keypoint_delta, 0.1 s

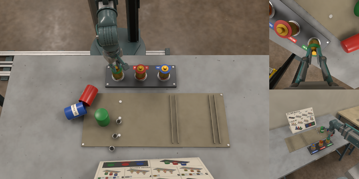R -104 1067 607, 4 100 -3, -77 2 -63, 15. Base. Camera 1167, -2 91 42, 100 2 0

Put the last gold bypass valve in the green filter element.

R502502501495500500503500504 B500500500
